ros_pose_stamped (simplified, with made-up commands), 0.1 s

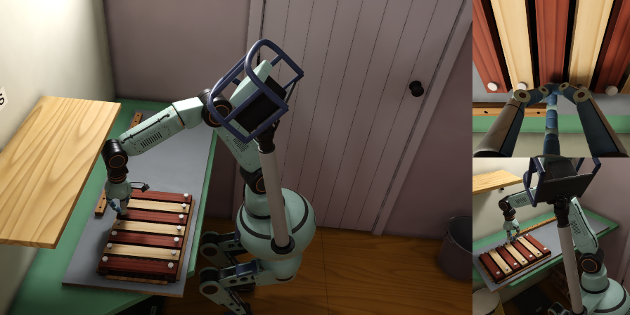R 467 172 73, 0 0 -100, 58 82 0, 0, tips 0 -5 146, 6 4 146, -5 4 146. Base. Camera 182 1256 1262, -7 -76 -65, -100 3 6
pose: {position: {x: 0.4669, y: 0.1719, z: 0.0732}, orientation: {x: 0.303, y: 0.953, z: 0.002, w: 0.002}}
gripper: {position: 0.0000}
thumb: {thumb_x: 0.0000, thumb_y: -0.0048, thumb_z: 0.1464}
index: {index_x: 0.0063, index_y: 0.0041, index_z: 0.1464}
middle: {middle_x: -0.0048, middle_y: 0.0041, middle_z: 0.1465}
base: {forward: 0.0000, left: 0.0000, turn_left: 0.000}

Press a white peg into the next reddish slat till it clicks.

pose: {position: {x: 0.4672, y: 0.1729, z: 0.0692}, orientation: {x: 0.303, y: 0.953, z: 0.001, w: -0.002}}
gripper: {position: 0.0081}
thumb: {thumb_x: 0.0000, thumb_y: 0.0093, thumb_z: 0.1391}
index: {index_x: -0.0105, index_y: -0.0059, index_z: 0.1354}
middle: {middle_x: 0.0115, middle_y: -0.0069, middle_z: 0.1354}
base: {forward: 0.0003, left: 0.0001, turn_left: 0.000}
